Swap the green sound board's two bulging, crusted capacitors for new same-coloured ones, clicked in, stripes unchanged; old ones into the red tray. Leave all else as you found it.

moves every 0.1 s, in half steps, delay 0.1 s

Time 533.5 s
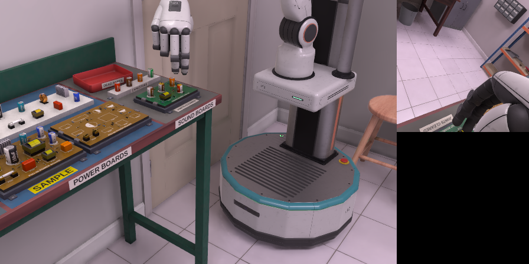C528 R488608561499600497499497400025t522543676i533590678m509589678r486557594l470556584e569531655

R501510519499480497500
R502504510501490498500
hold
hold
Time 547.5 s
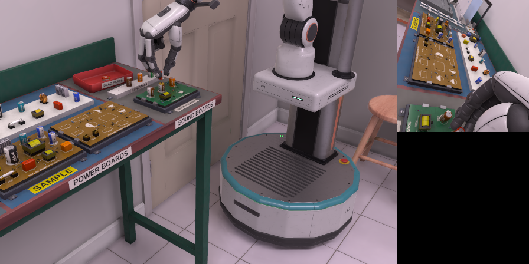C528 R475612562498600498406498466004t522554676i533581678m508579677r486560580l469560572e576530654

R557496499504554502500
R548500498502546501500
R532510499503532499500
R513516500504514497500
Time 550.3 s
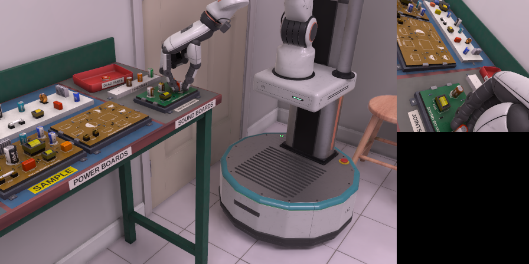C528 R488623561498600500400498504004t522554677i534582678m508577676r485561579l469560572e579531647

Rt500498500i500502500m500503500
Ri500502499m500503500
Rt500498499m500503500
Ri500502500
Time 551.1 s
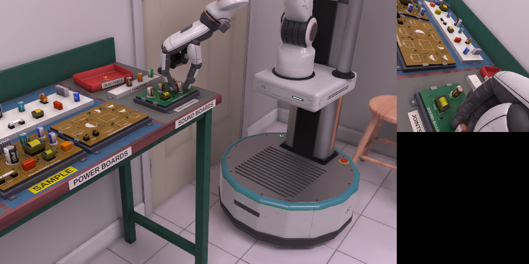C528 R488623561498600500400498504013t521549676i534585678m508583677r486560581l468559574e579531647

Rr501499504l501498508
Rr499500503l501499506
Rl502499504
Rr499500503l501500502
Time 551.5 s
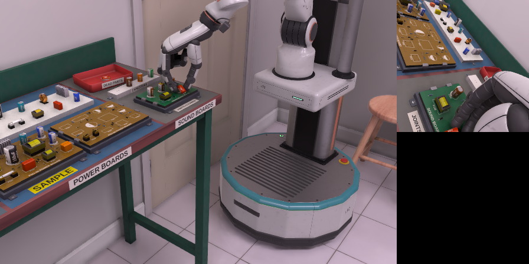C528 R487623561498600500400498504014t521549676i534584679m509584677r486558589l469556583e578531647

R501498503t500497500i500503499m500504500r500500503
R503498504t500496500i500504499m500506500r500500503
R504496502m500506501
R504494502m500506501r500499502l500500501
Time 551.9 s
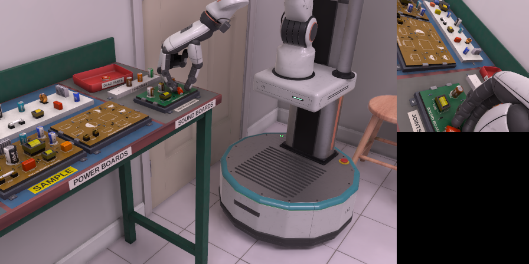C528 R488623561498600500400498504020t521546676i534587678m509586677r486558592l470556584e579531647

R504492502m500504501
R504488502m500503501
R502482501m500501501
R501478503m500498500
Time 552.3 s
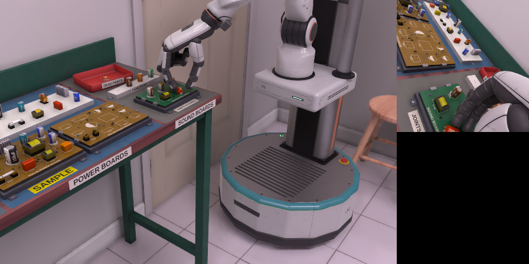C528 R488621561498600500400498504024t521545676i534588678m509591678r486557594l469556585e579531647

R501474503
R501466503m500497499
R501460503
R501464503m500499500
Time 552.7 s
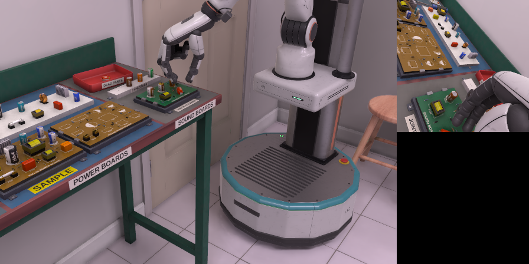C528 R488615561498600500400498504022t521545676i534588678m509589678r486557594l469556585e580530648

R499476502
R500488500
hold
hold
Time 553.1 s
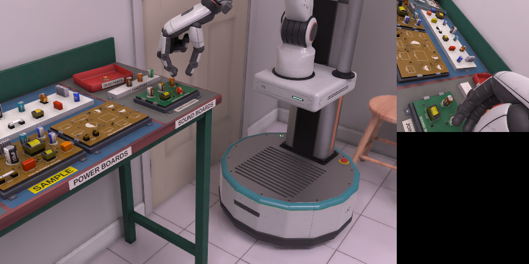C528 R488611560498600500400498504022t521545676i534588678m509588678r486557594l469556585e580530649

hold
R496500503500506500500t500498501i500502501m500502500
R490500502500512500500
R481500501500522500500
R472500501500532500500t501500500
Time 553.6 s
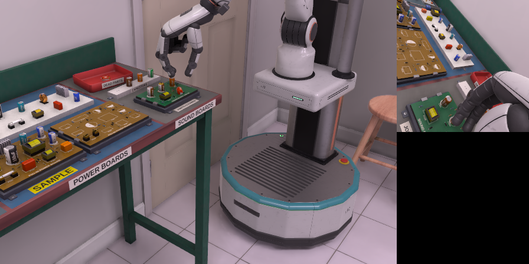C528 R487611560498600500401498510026t521543677i534590679m509590678r486557594l469556585e579531648

R464502499502542501500
R458504498502548501500
R462504500502546501500
R468504501502538501500
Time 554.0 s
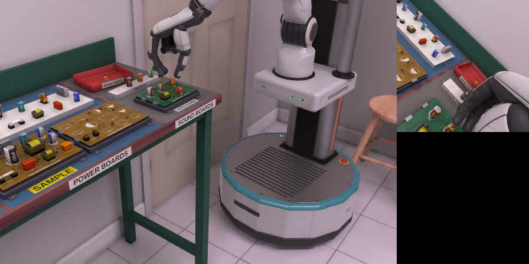C528 R478612560498600501411498545026t522543677i534590679m509590678r486557594l469556585e570539634

R481508501500522500500
R490514502500510500500
R497510501
hold
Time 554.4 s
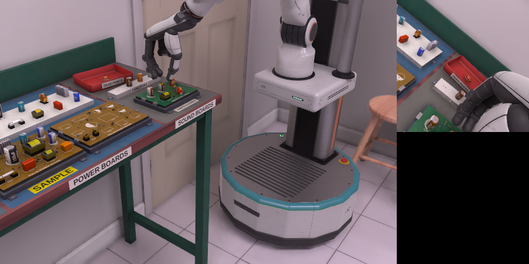C528 R475614560498600501417498555026t522543677i534590679m509590678r486557594l469556585e566544630

hold
hold
R499504506
R494510511
R493516510
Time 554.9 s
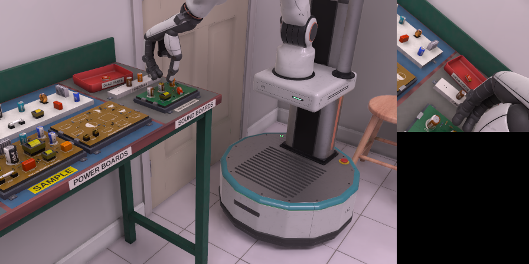C528 R475615560498600501416498555026t522543677i534590679m509590678r486557594l469556585e566543630

R495518509
R496520507
R500518504
R501514503
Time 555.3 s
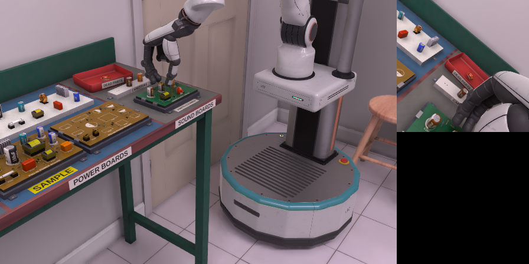C528 R474619562498600501416498555026t522543677i534590679m509590678r486557594l469556585e566543631

R501512503
R501506503
hold
R500498500
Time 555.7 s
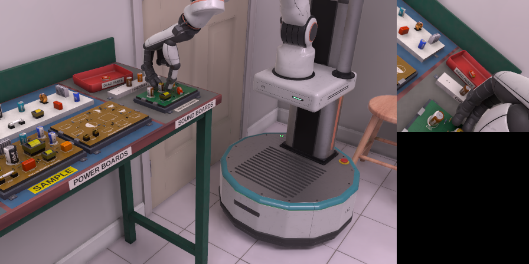C528 R474622562498600501416498555026t522543677i534590679m509590678r486557594l469556585e566544630

Rt500504500i499495500m500497500
Rt500506500i499493500m500495500
R501498503t500506500i500493500m500495500
Rt500506500i500493500m500495500
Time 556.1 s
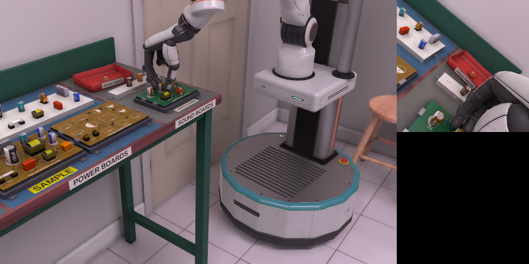C528 R474622562498600501416498555017t522548677i533585679m509586678r486557594l469556585e566544630

Rt500505500i500493500m500495500
Rt500501500i500497499m500495500
Rm500494500
Rt500508498i499494498m500498499l501500499
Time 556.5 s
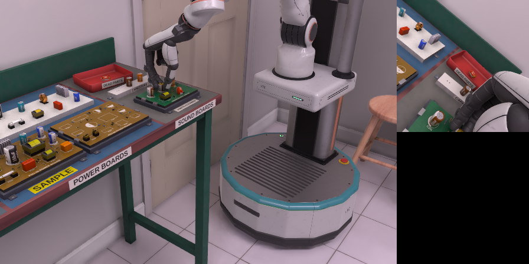C528 R474622562498600501416498555010t521549678i534581679m509581679r486557594l469556585e566544630

Rt501517495i498490498m500496497r500501496l501500497
Rt502521493i498489497m500494496r500500496l501501496
Rt502519494r500500496l501501496
R501492503t502517494r500500496l501501496
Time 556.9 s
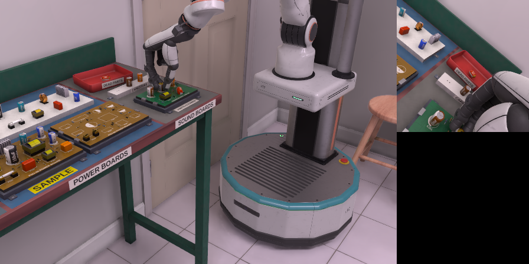C528 R474622562498600501416498555007t521552677i535579679m509581678r486557590l470556581e566544630

R501486503m499492496r500501496
R499480502t502518494i497489496r500501496l500501497
R501474503t502520493i497488495m499491495r500501496l500501497
R501474503t502518494i497489496m500492496r500501496l500501497
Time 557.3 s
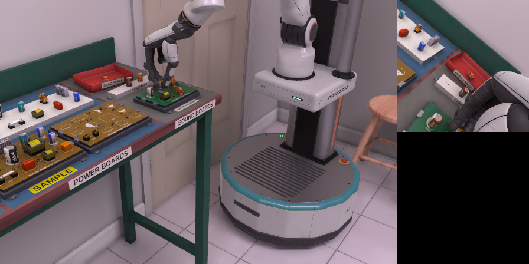C528 R474619562498600501416498555006t521552677i535579679m509581678r486558585l470558577e566543631

R499470502t502517495i497490497m500493497r500501496l500501497
R499470502l500501497
R501478503r499501497l500501497
R501490503
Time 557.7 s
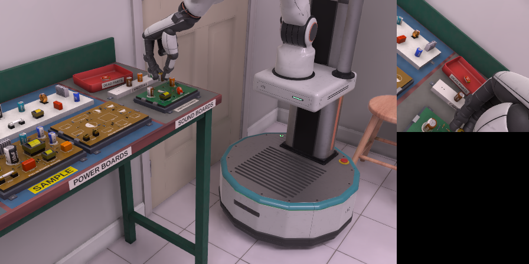C528 R474614562498600501416498555006t521552677i534579679m509581678r486559581l469559573e566543631

Rt503517495r499502499
hold
hold
R493494505499502502500t502514495i498491496m500494497
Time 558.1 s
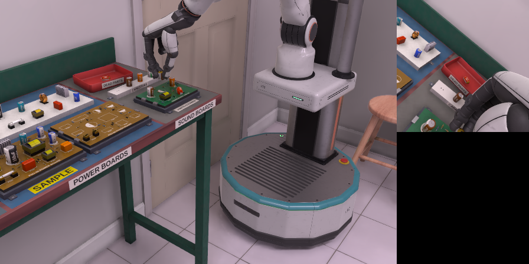C528 R474613562498600501416498555006t521552677i534579679m509581678r485560580l469560572e566543631

R482490509498502504500t502512496i498492497m500495498
R465490520495508509500t502510497m500496498
R447494531489516517500t502509498i498493498
R431498540482522525500m500497499
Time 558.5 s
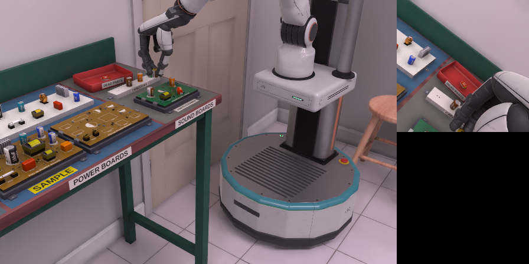C528 R468612565493600499419495559007t521552677i534579679m509581678r485561580l469560572e565543632

R422500545480524530500t502509498
R416504548477526531500
R416502548475528530500t502510497m500496498
R416502548473528529500
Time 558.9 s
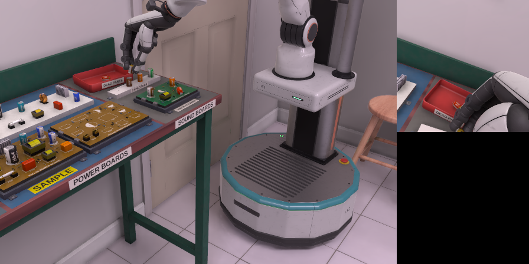C528 R446612575468594486436490576007t522552677i534579679m509581678r485561580l469560572e562541637

R418504547473526529500
R416506548472526528500
R421510542473522526500
R433528528481516519500
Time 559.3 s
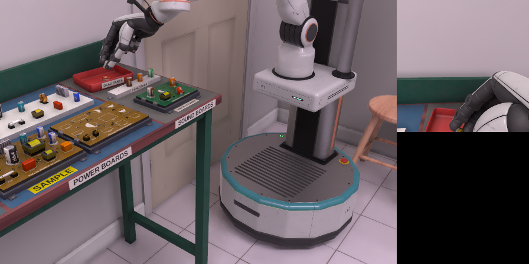C528 R430613583450583476451495587007t522552677i534579679m509581678r485561580l469560572e559542639

R449544511489510512500
R469544499494506506500
R484538496
R490528497t502508498i498493498m500497499
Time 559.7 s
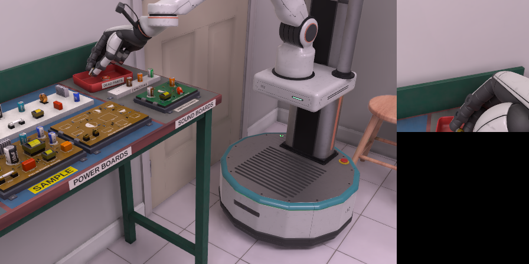C528 R419621585442577474457498590007t522552677i534579679m509581678r485561580l469560572e552547637

R496520498t501505498i499495498m500498499l500500501
Rt500502500i500498500m500499500
R502500501t500499500i500501500m500501500l501500500
Ri500502500m500502500l500500499
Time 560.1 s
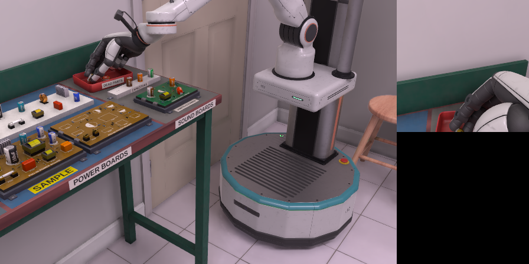C528 R418625585441577474457498590009t522550677i535580680m509581678r485561580l468560573e550549636

Rt500499500i499502500m500502500
Rt500498500i500503500m500502500
Rt500495500i500507500m500506500r500499502l501499502
Rt500493499i500511499m500509499r500500505l501499503
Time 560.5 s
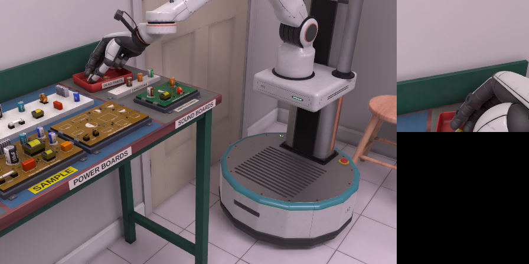C528 R418625585442577474457498590014t521548677i534583679m509584678r485561580l468560572e550549636

Rt500495499i499507499m500506500r500498505l502497508
Ri499502499m500501500r501496506l501498504
Rr501497506l501498507
Rr500498505l501499506
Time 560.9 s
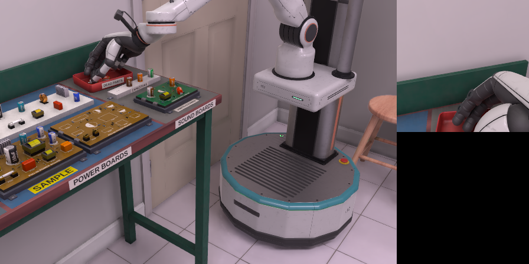C528 R418625585442577474457498590026t521543676i534590678m509590678r486557588l469556579e550549636

hold
Rr500500503
hold
Rr500501502
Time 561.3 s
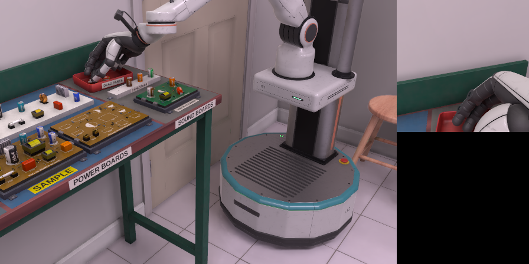C528 R418625585442577474457498590026t521543676i534590678m509590678r486556592l470556584e550549636

Rr500501502
hold
hold
R504490502
R505478503
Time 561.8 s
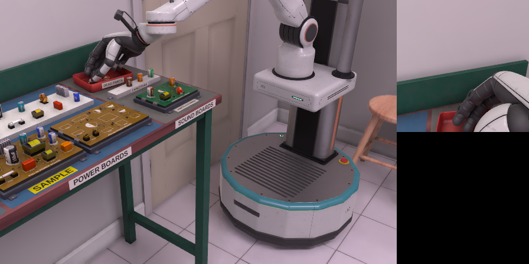C528 R418625585442577474457498590026t521543676i534590678m509590678r486557594l470556584e550549636

R512458507
R519442512498504499500
R530442525490518488500
R541454538482534475500
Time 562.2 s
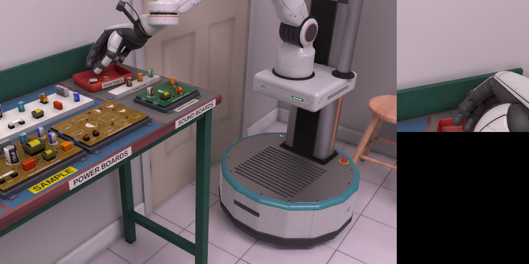C528 R420617586441577474458498591026t521543676i534590678m509590678r486557594l470556584e553546638

R549468540475540466500
R558476535472544463500
R558484526477540463500
R552490516481534467500
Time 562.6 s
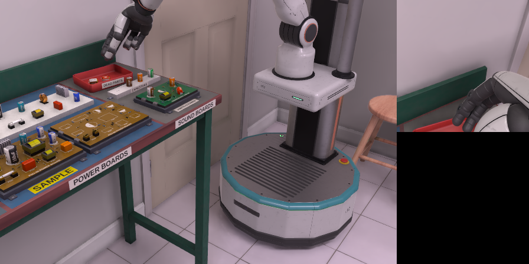C528 R433609594453585475492524597026t521543676i534590678m509590678r486557594l470556584e553545641

R537494511485524476500
R526496507491514484500
R513498505496506491500
hold
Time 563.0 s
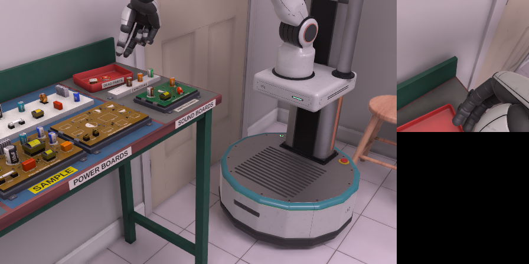C528 R441608596462589473511533594026t521543676i534590678m509590678r486557594l470556584e551546641

R502500501
hold
hold
Rt500496501i500506501m500497498
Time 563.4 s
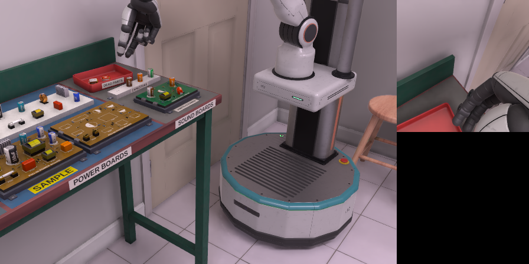C528 R441608596463589473511533594026t521543676i534590678m509590678r486557594l470556584e551546641

Rt499481503i498523504m498483484
Rt500461503i495541503m498474460
Rt501454499i492543498m500475445
Rt501466497i493533494m501493451
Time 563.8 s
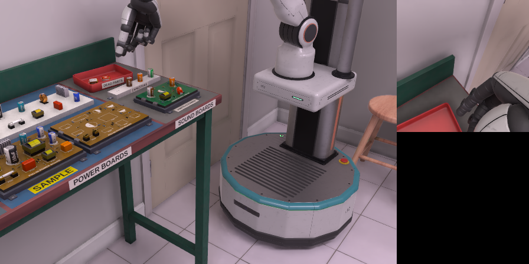C528 R441608596463589473511533594059t521514680i530624682m507566647r486557594l470556584e551546641

Rt500478496i493518495m502499470
hold
Rm500499495
Rm500500498
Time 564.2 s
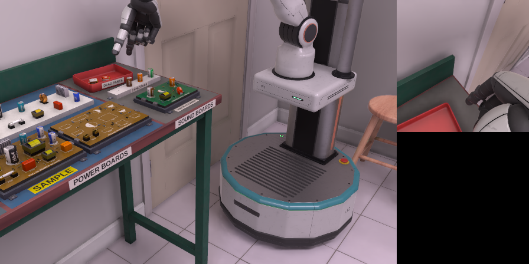C528 R441608596463589473511533594099t521485675i522648676m509562607r486557594l470556584e551546641

Rt500504501i500499500
R504498500499504497500t500510501i499493502
R509496500496506495500t500515501i499488502
R520496497494510490500t500513500i500485501
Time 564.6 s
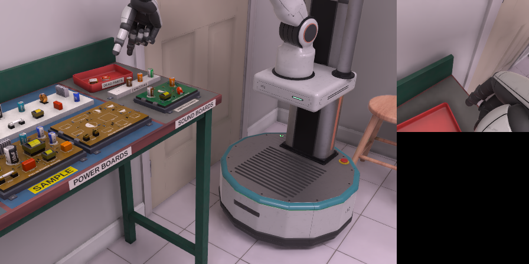C528 R442609596464589473513533593089t521493677i521644677m509562605r486557594l470556584e550547641

R531494496491514484500t500512500i500488500
R540496494486518479500t500513500i500490499
R545496492484522475500t500515500i500489500
R549498488483524473500t500513500i500488500
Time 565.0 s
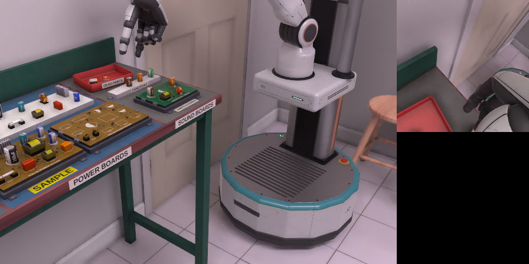C528 R450608594472591469531539586060t521512677i521625678m509562605r486557594l470556584e548548641

R551500484482524470500t500511500i500487500
R551498482482522470500t500509500i500488500
R550500479481520472500t500508500i500488500
R549502476481520472500t500508500i500488500
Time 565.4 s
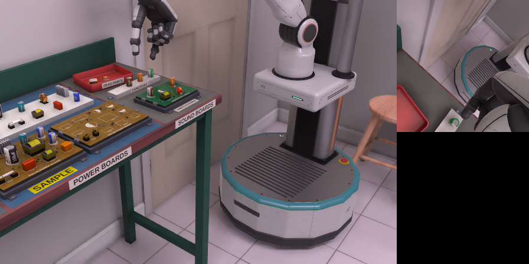C528 R462608589485590460554542573039t521525677i521609678m509562605r486557594l470556584e545550642

R547502475482522470500t500509500i500488500
R545504472480520469500t500509500i500488500
R544508469478520468500t500510500i500488500
R542508468477518470500t500510500i500495500
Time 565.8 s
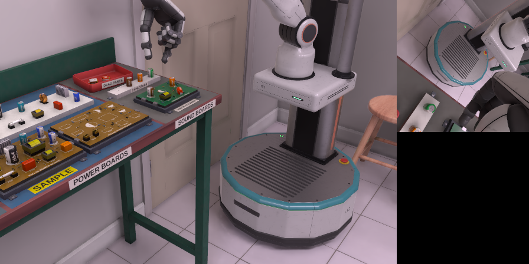C528 R472609582496586449573537557021t521536677i522594678m509562605r486557594l470556584e542552643

R540508467477518470500t500509500i500495500
R537510468477518470500t500502499i500495499m500500499r500500499
R534512466478518468500t500499500i500498500m500500501r499500500
R528512468477516470500t500501500i500499500m500500501
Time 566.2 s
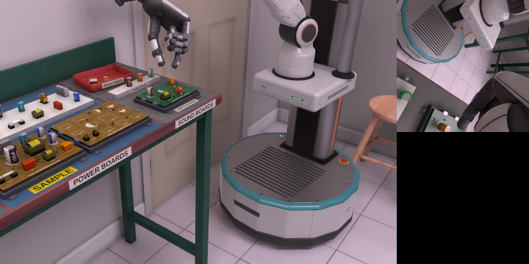C528 R479610574505578437585530543011t521543676i522589678m509562605r486557594l470556584e542551645

R527514467476516469500t500505499i500496499m500500498r500500498l500500499
R524516467475516471500t500502500i500499500m499500500r501500500l500500501
R521516468475514471500t500502500i500497500m500500499l501500500
R517514473476512473500t500498501i500502501m500500501r500500501
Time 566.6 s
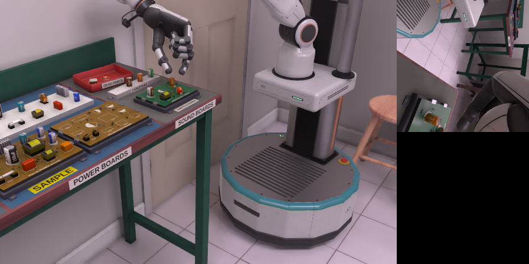C528 R485613565513562423595514527008t521545676i522587678m509561605r486557593l470556585e539553647

R511514479478512477500t500500501
R507510486486508484500
R505506491491504491500
R505502496494502494500
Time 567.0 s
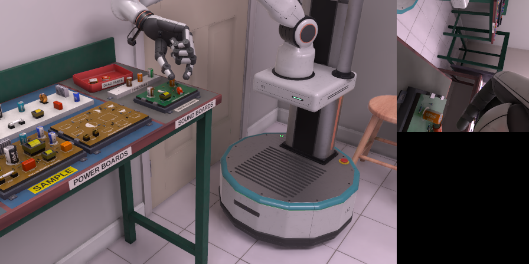C528 R486615561515552416598504520009t521544677i522588678m509562605r486557594l470556584e537554647

hold
hold
hold
R502510501
R501520503
